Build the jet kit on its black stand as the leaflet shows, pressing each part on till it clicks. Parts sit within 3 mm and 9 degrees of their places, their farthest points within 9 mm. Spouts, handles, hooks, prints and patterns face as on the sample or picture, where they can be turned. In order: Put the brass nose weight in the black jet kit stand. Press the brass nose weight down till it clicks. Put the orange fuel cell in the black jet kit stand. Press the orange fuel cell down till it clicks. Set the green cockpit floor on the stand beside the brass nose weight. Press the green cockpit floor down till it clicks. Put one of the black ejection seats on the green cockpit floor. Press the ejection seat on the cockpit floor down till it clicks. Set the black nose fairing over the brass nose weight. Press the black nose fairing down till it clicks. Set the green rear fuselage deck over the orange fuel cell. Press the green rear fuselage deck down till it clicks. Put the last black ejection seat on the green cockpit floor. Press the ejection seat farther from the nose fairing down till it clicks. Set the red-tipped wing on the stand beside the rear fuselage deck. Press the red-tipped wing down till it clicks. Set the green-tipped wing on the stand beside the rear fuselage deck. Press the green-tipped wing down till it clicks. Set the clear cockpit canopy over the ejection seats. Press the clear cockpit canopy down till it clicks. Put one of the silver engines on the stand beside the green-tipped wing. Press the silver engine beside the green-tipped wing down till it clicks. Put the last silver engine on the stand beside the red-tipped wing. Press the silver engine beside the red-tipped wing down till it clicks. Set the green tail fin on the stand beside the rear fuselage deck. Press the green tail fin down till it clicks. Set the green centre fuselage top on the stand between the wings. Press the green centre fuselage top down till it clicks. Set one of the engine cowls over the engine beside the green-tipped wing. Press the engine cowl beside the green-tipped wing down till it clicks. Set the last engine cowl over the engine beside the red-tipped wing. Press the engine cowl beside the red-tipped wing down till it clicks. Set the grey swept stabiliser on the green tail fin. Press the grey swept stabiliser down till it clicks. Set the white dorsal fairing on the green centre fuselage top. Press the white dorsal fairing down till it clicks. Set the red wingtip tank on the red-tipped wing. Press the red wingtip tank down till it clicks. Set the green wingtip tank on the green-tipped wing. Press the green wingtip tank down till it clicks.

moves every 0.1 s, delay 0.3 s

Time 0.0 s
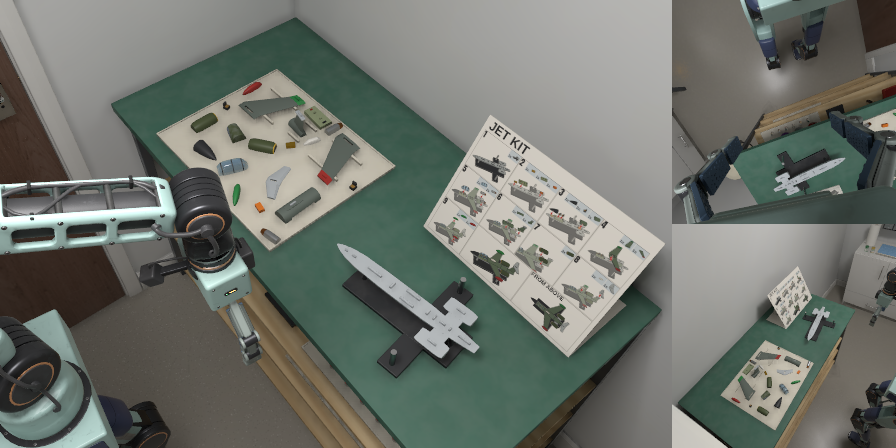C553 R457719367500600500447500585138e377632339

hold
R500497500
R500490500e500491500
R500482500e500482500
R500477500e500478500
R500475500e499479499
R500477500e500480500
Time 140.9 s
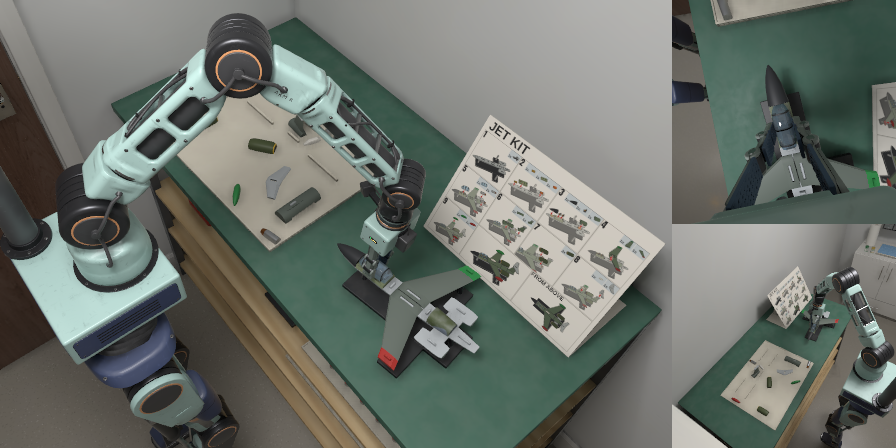C553 R519775431490599510568500573030e465645430

R500496500
R500491500499500499500
R500486500497500497500
R499485501495500494500
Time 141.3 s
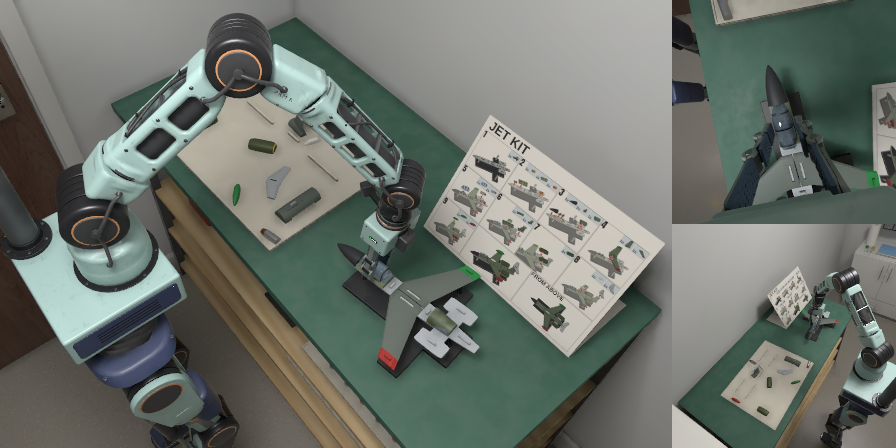C553 R519775431490599510568500573037e465645431

R498488502493500492500
R499492502494500494500
R500497501497500497500
hold
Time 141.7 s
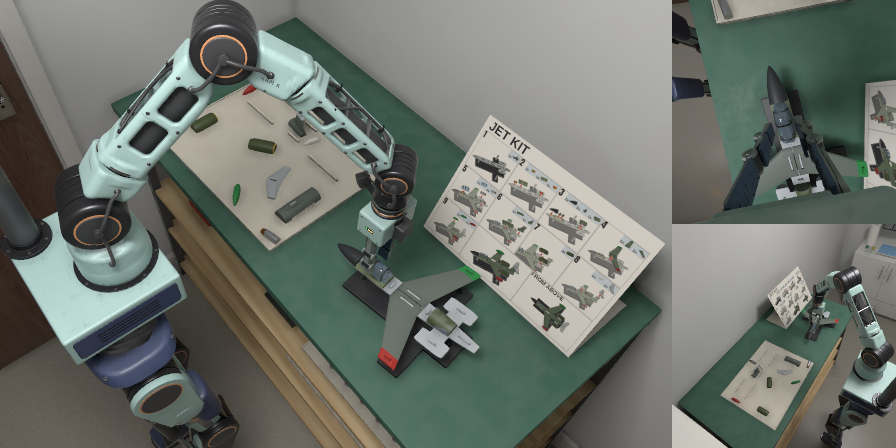C553 R519769432496600504568499573037e460641432

hold
hold
hold
hold
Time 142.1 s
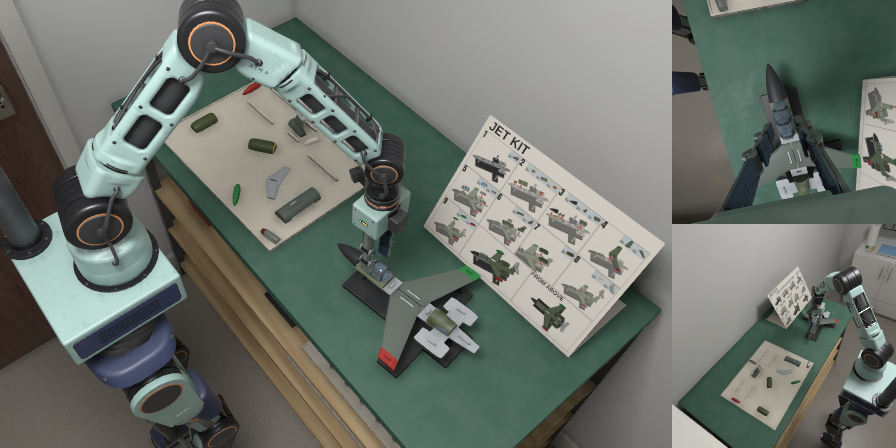C553 R519768432501600500568499573037e456638435

R500501500500500500463
R499502500
R499503500
R500503500
hold
R500502500
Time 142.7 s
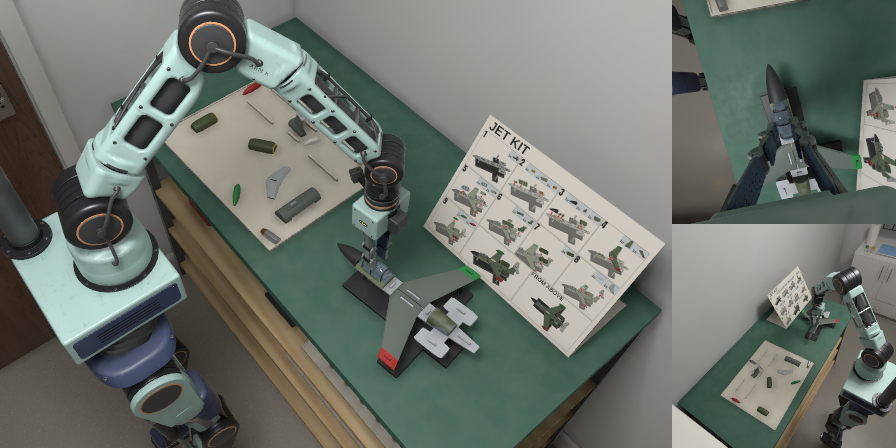C553 R518769432500600500568499573017e456638436

R500506500
R500510500
R500511500
R500515500
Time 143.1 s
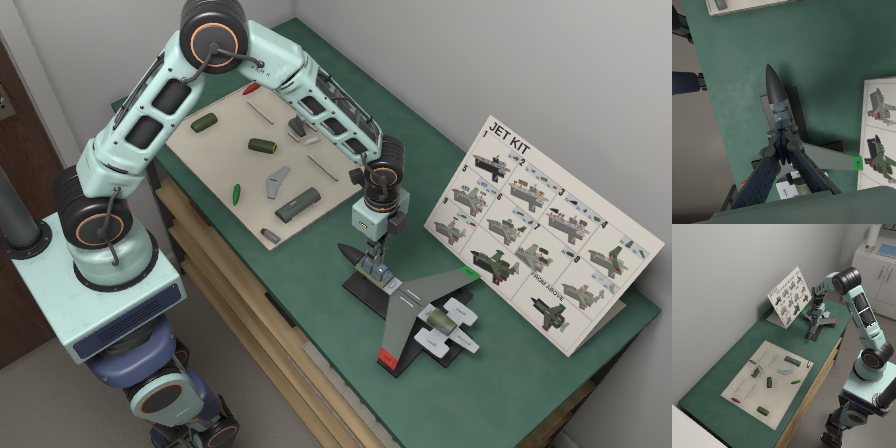C553 R518770432501600500568499573000e456638436

R500518500
R500520500
R500520500
R500519500
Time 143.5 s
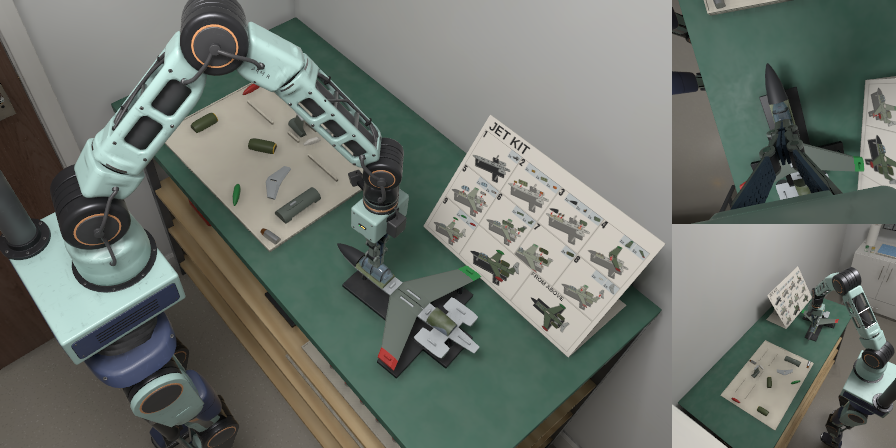C553 R518771432501600501568499573000e457639436

R500514500
R500509500499500501500
R500505500
R500502500
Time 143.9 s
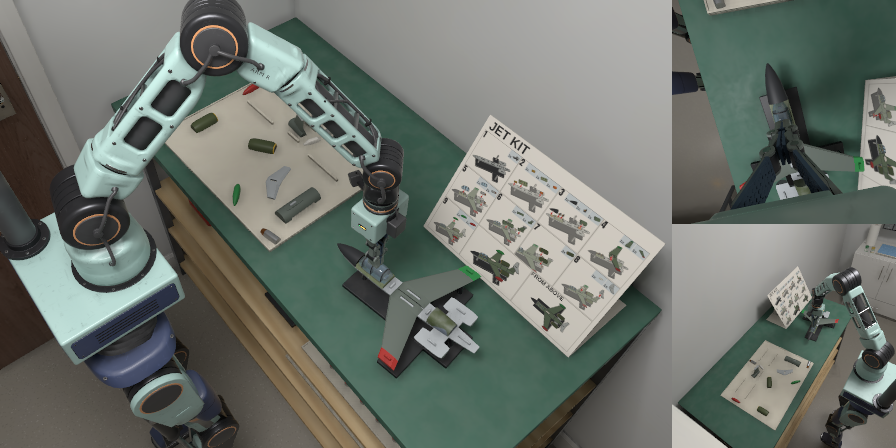C553 R518771432501600501568499573000e458639436

hold
hold
hold
R500498500500500500521
R500494502
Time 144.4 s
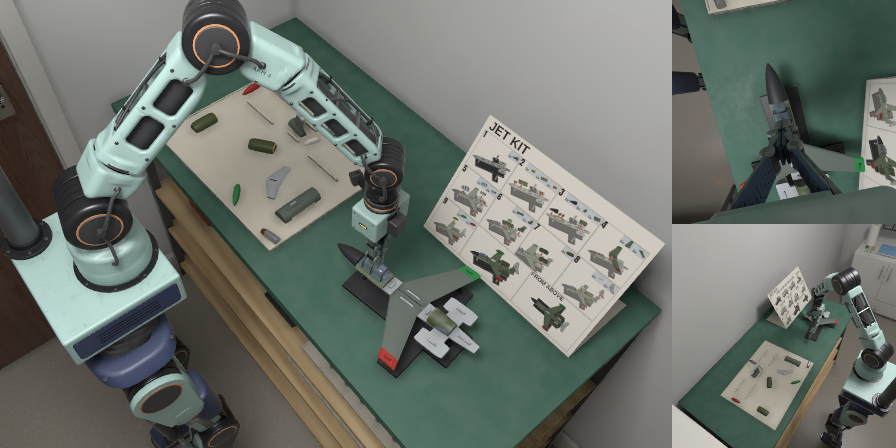C553 R518771432500600500568500573000e457639436

R499488509500498500500
R497485519500495500500
R493489538500490500500
R490496556500485500500
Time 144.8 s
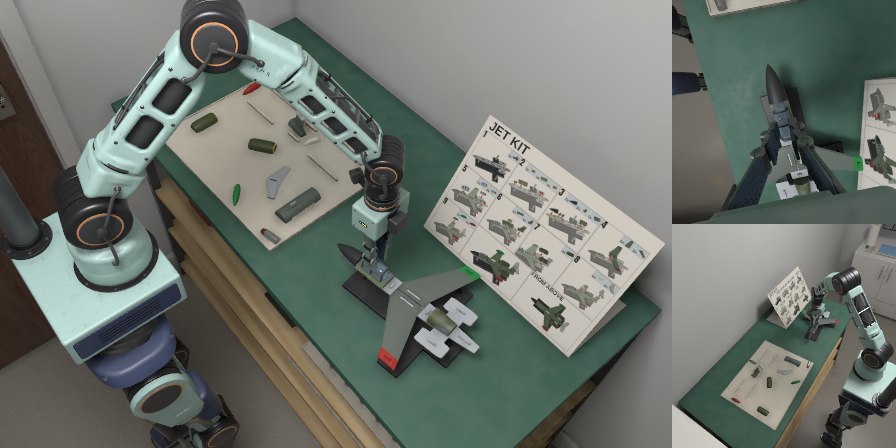C553 R518769433500600500568500573025e456639436

R488503563500480500500
R487508564500478501500
R487510565500476500500
R488512565500474500500
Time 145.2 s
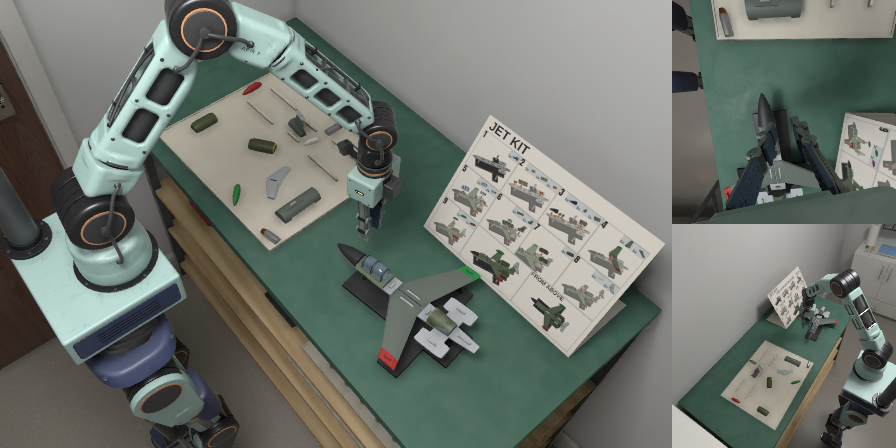C553 R515765451501600500554500584027e451637441

R488513563500473500500
R488514563501473500500
R488514563501473500500
R488514563501472500500
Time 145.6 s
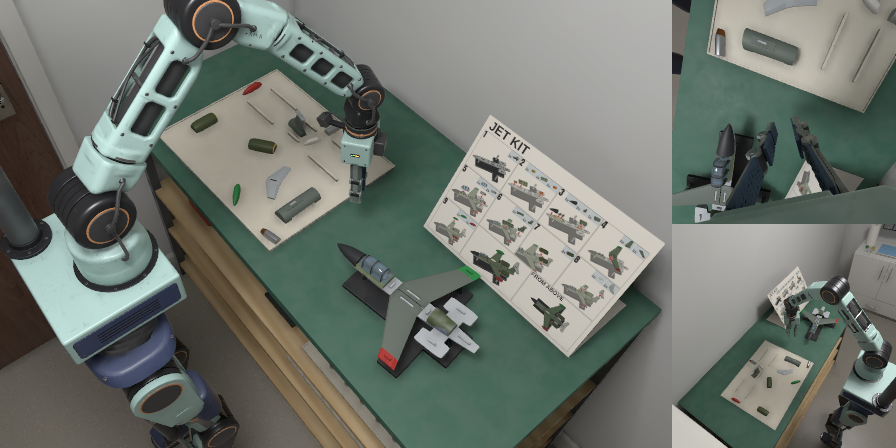C553 R510770479500600499519501598027e450641452

R488514563501473500500
R488514563501475500500
R488514563501477500500
R488514562501479500500
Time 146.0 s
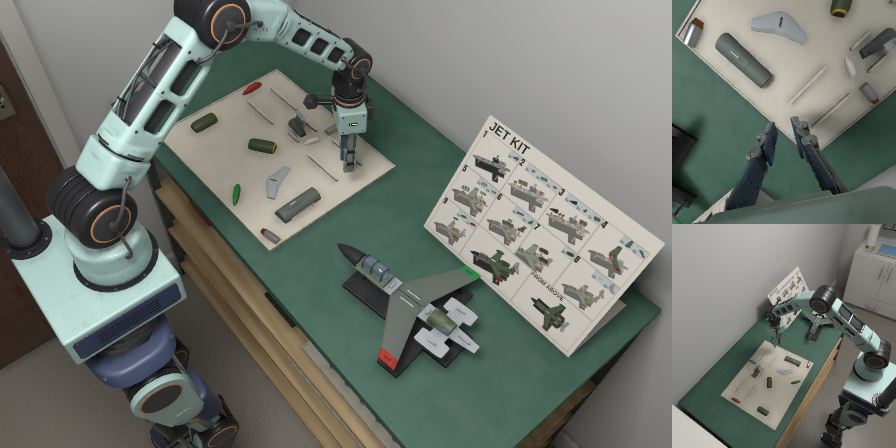C553 R505775507500600499477501597027e451651463

R489513558501482500500
R490512551501486499500
R493509538501491499500
R496506524501495500500
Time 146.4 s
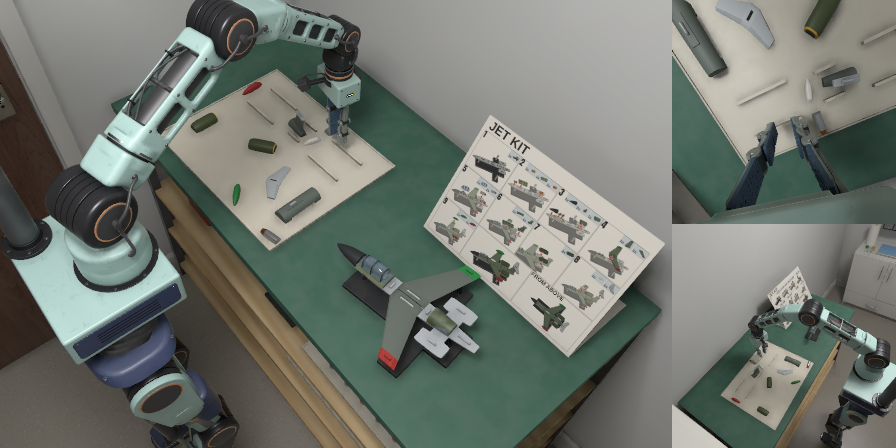C553 R499781534499600499446500584027e451666475

R499502512
hold
hold
hold
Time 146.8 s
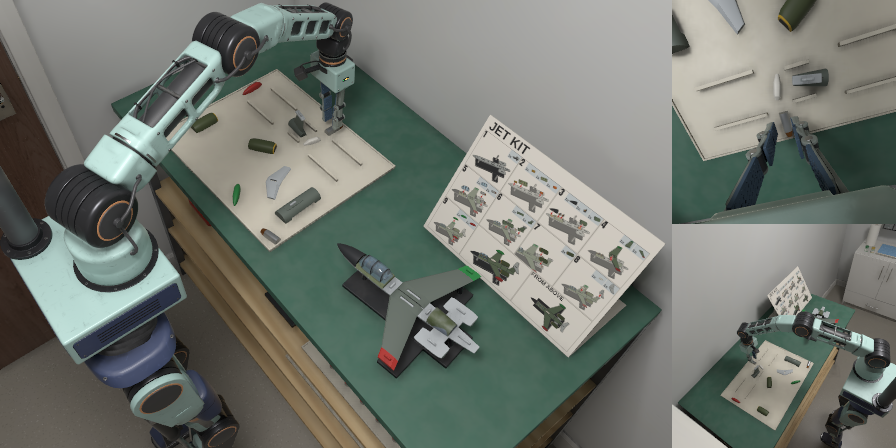C553 R497785549500600499436500577027e450681483

hold
R500505500
R500511500
R500515500
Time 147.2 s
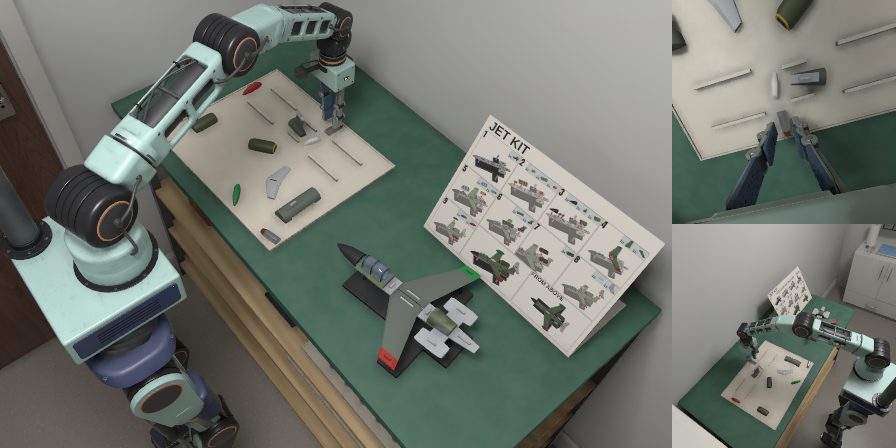C553 R497785549500600500436500577027e450681483

R501515500500501500500
R500511500
R500507500
hold
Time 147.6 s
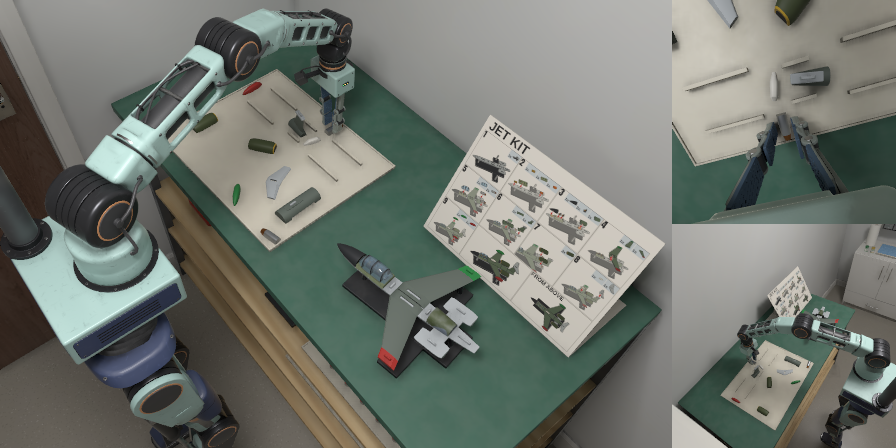C553 R497789549500600500436500577027e451684484

R500501500
hold
hold
hold
R500500500500500499487
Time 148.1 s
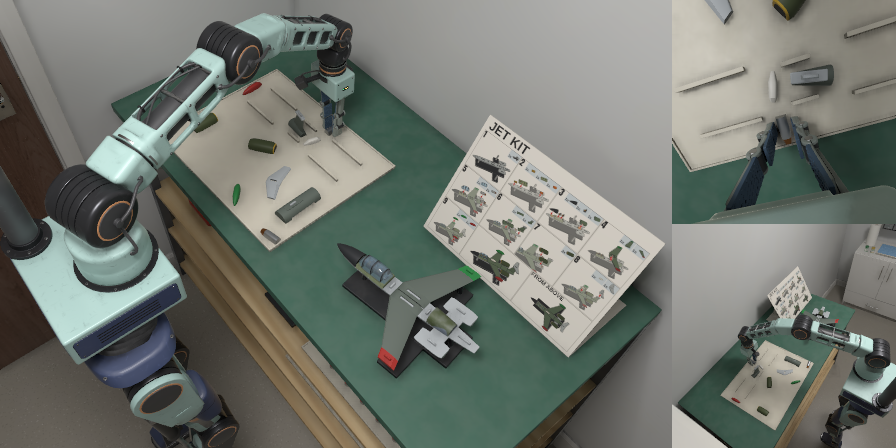C553 R497792549500600500437500577027e451686484

hold
R500500500500500500500
hold
R500498500
R500496500
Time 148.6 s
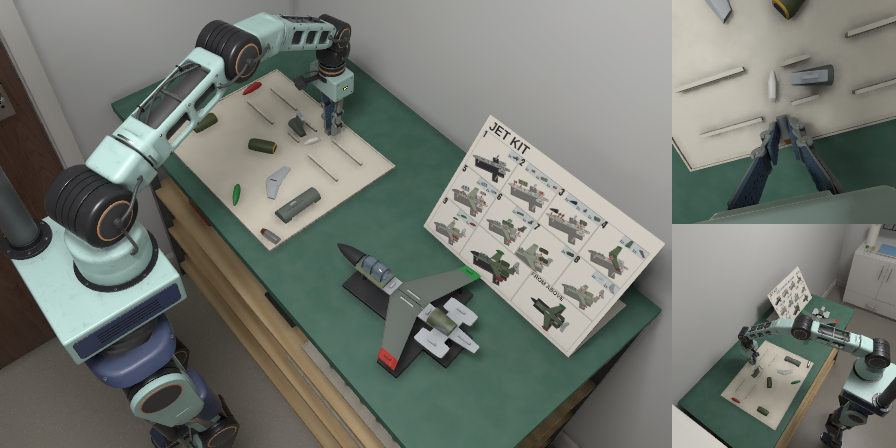C553 R497792549501600500436501577017e451686484

R500491499
R501486497500501500500
R506481487500503500500
R513478471500506500500
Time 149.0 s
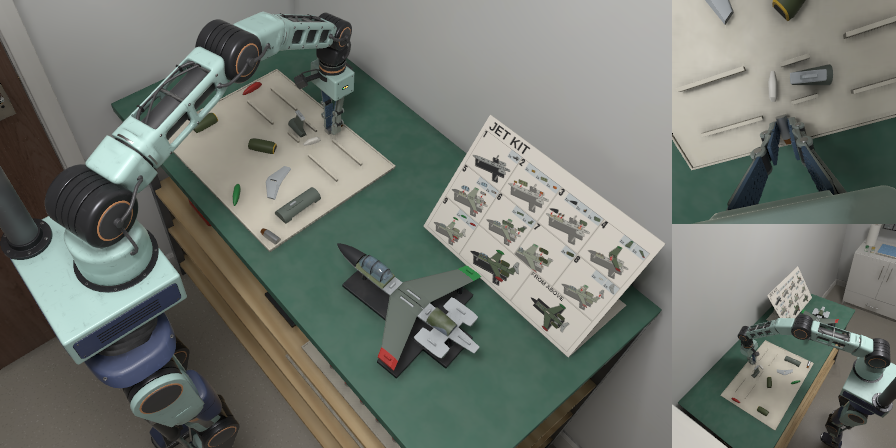C553 R497791549500600500437500577017e451685484

R520479456500510501500
R524483447500513501500
R526487443499515501500
R526490443499516500500
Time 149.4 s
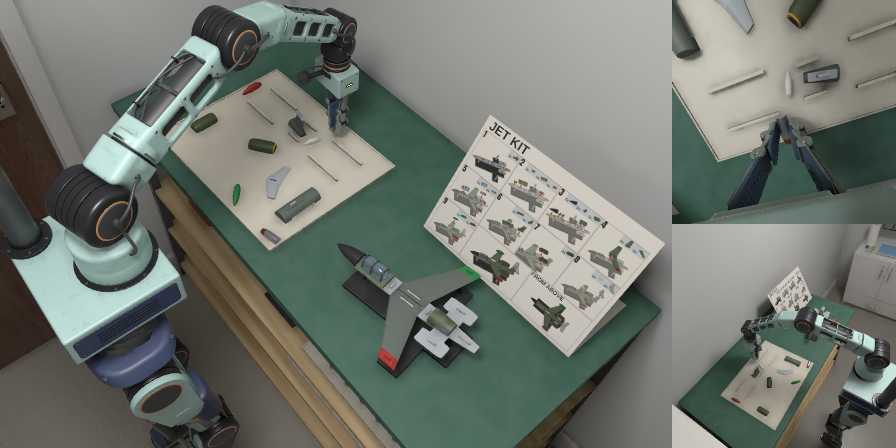C553 R501783540501600501442500581017e451675480

R527492442499517500500
R526493442500518500500
R527493441500519500500
R526494442499520500500
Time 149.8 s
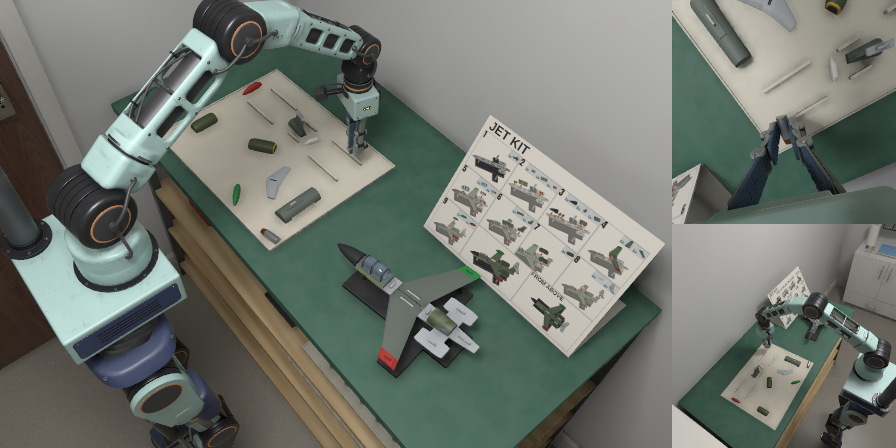C553 R512777515500600500462500593017e456662469

R527495441499521500500
R527496441499522500500
R527495440499521500500
R526496442500520500500
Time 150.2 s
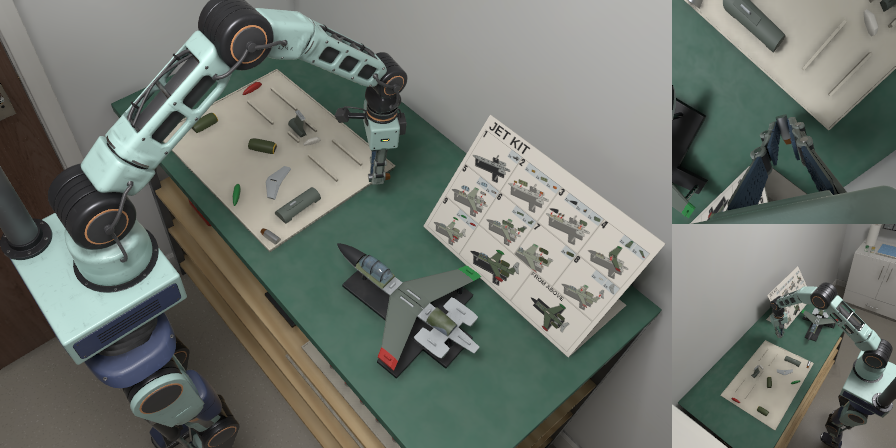C553 R523775490500600500491500600017e460655457

R527497442500521500500
R527497441500520500500
R527497442499519500500
R527497441499518500500
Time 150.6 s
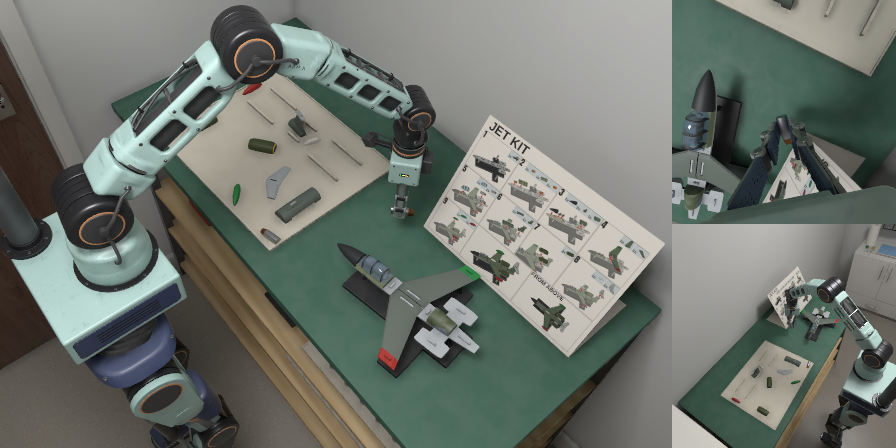C553 R535773464500600500523500597017e465653447

R527498442500517499500
R527499440500516499500
R525500444500514499500
R523503449500511500500
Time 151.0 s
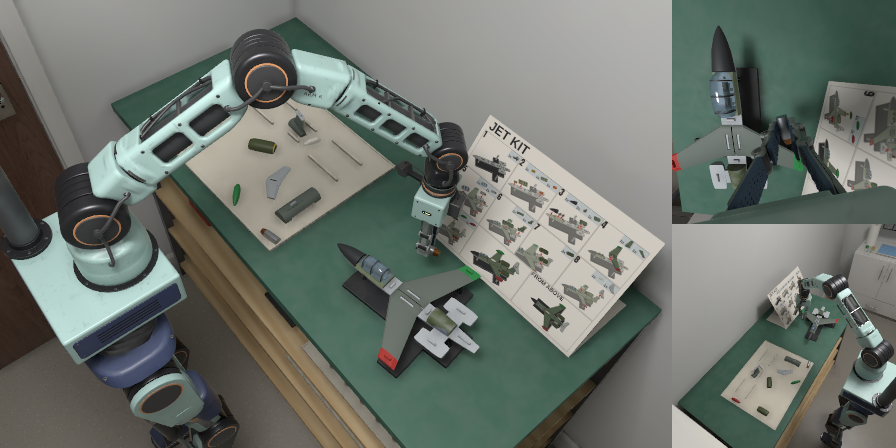C553 R547771438500600500550500587017e472656437

R519505459499508500500
R512506474499505499500
R506505487
hold
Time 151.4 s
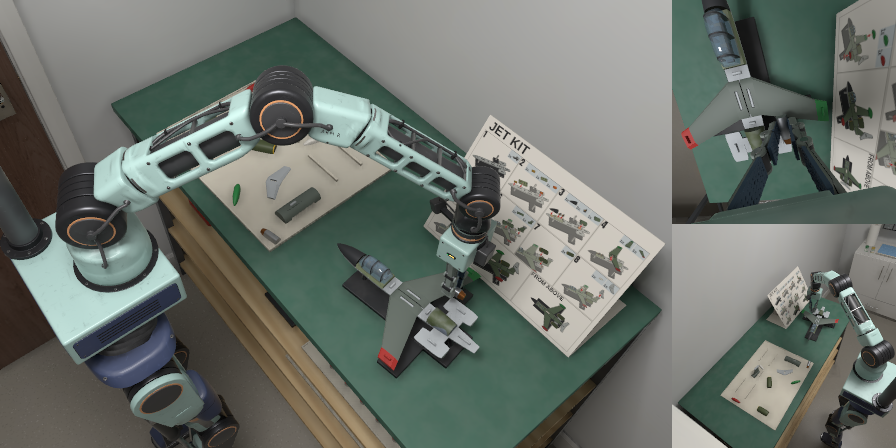C553 R557772415499600500566500575017e479663425

R501500499500500500500
hold
R500500500
hold
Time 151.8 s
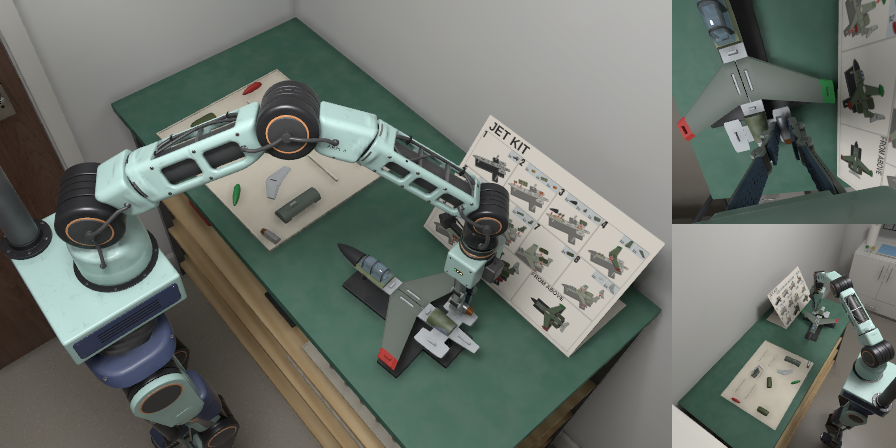C553 R560774410500600500568500573017e481667422

hold
R500503500
R500506500
R500509500
R500509500
R500507500
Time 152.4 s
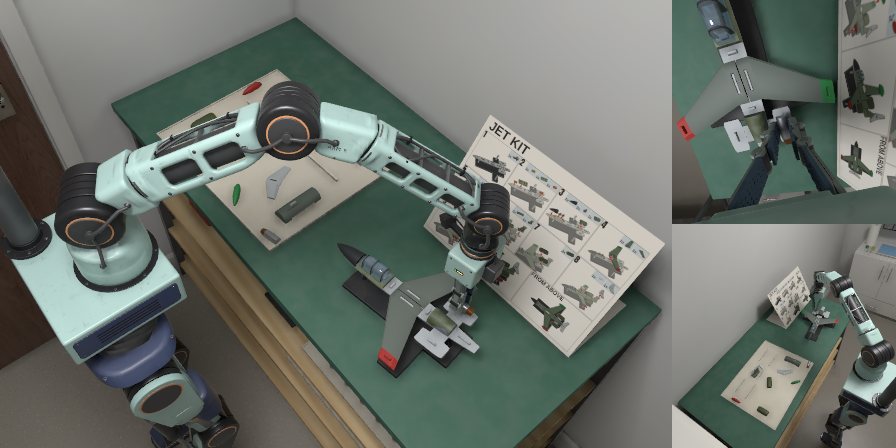C553 R560774410500600500568500573017e482667422

R500504500
hold
hold
hold
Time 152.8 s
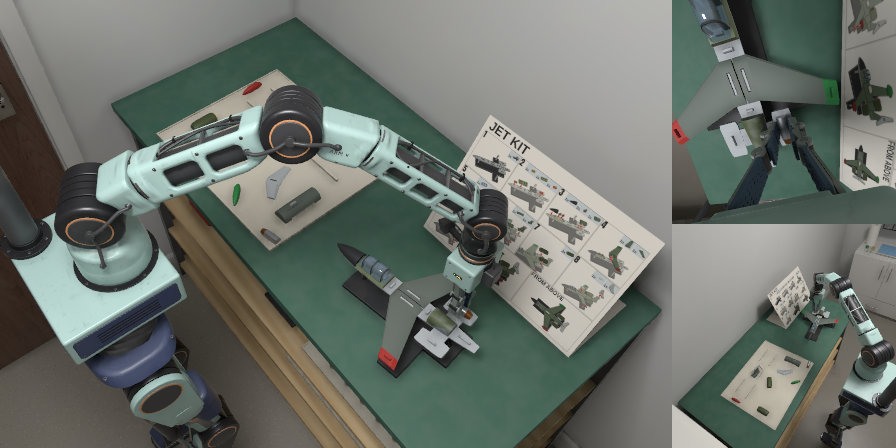C553 R560778410500600500568500573017e482669422

R500500500500501500510
R500500500500501500507
hold
hold
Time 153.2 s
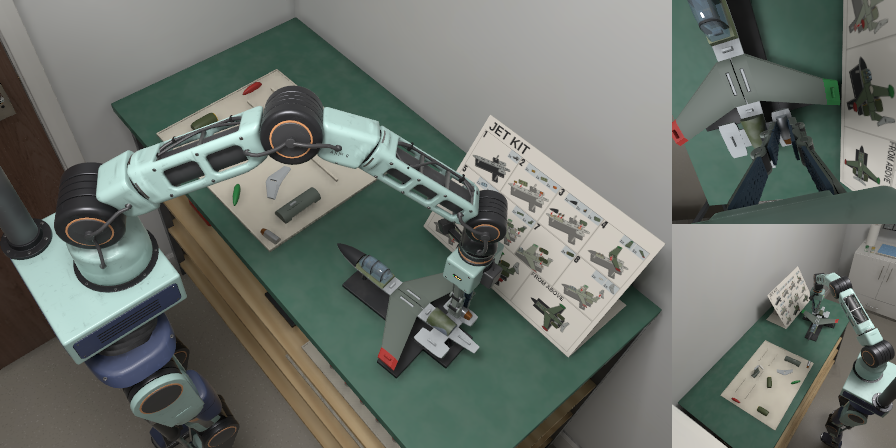C553 R560778410500600500568500573017e482669421

R500499500
R500497500
R501493500
R501488500
R504485498500500498500
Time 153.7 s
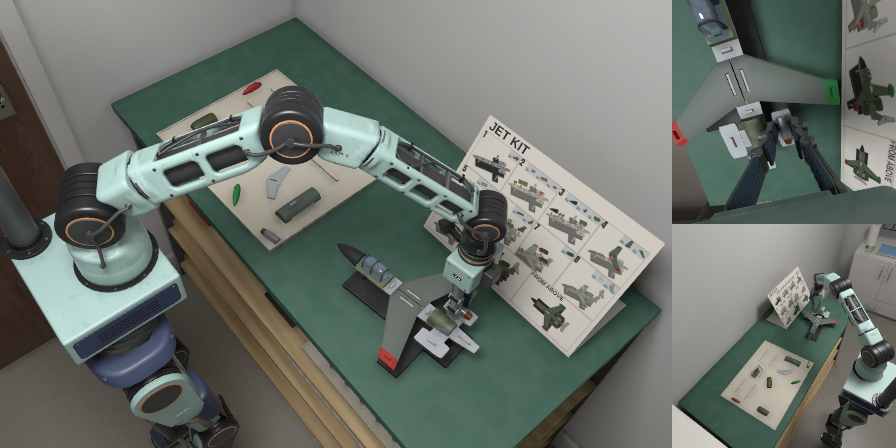C553 R560778410500600500569500573024e482669422

R509484496500500495500
R509490496500500494500
R505502498500500495500
R502508499500500497500
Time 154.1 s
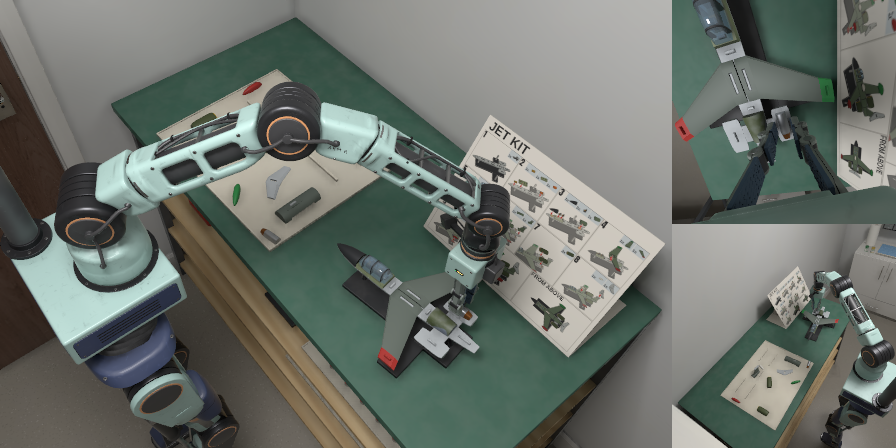C553 R561773409501600500569499573024e481667421

R501505500
hold
hold
hold
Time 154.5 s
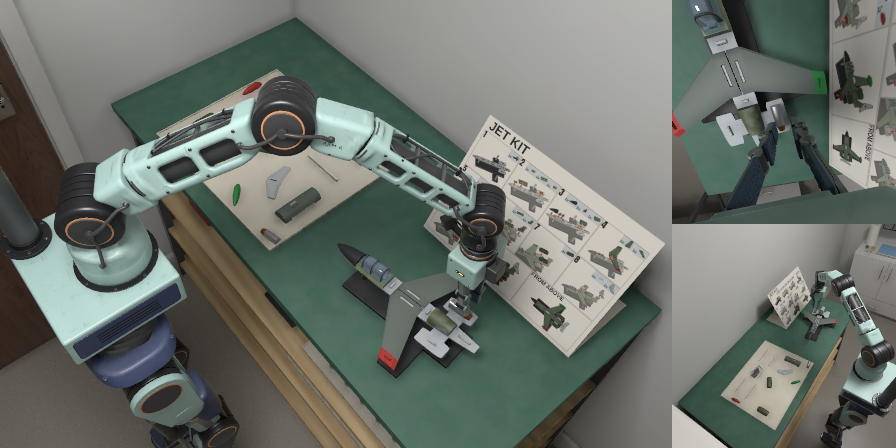C553 R563772408509600500568494573024e480664421

hold
R500501500500500500476
R501502500
R501503500
R500503500
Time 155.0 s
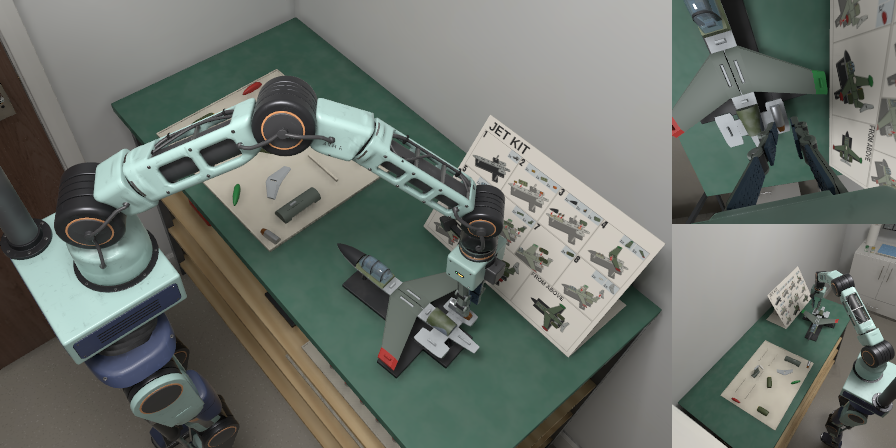C553 R563773408509600500568494573024e480664421

R499503500
R499503500
R500507500
R500512500
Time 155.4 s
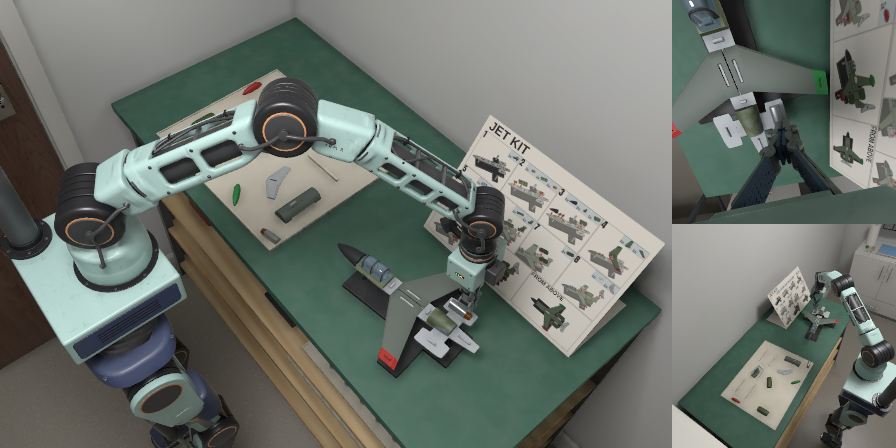C553 R563774408509600500568494573000e481665421

R500515500
R500522500
R500526500
R500530500
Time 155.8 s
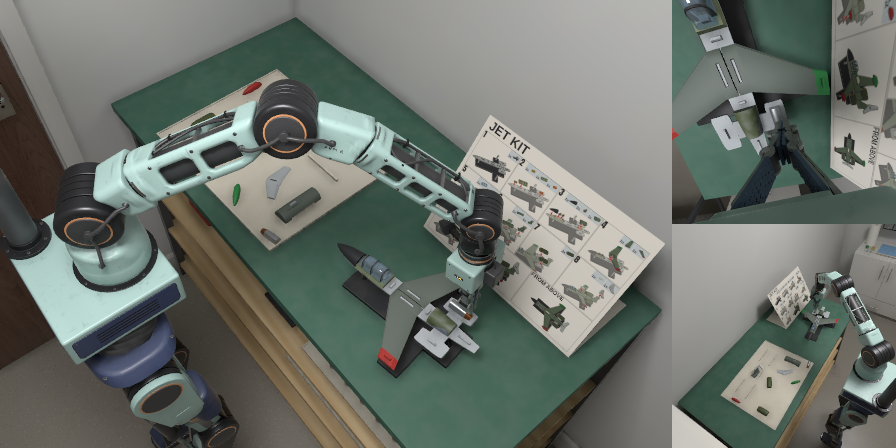C553 R563775408509600500568494573000e481666421

hold
R500529500500500501500
R500521500
R500513500
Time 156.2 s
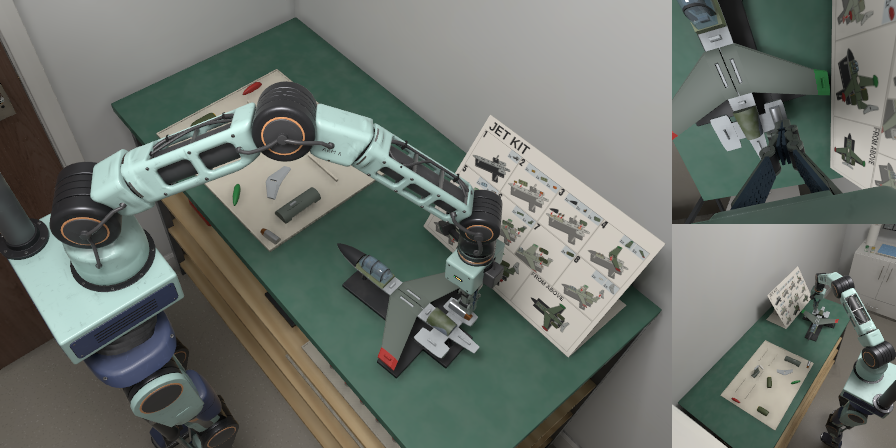C553 R563776408510600500568493573000e482667421

R500506500
R500502500
R500501500
hold
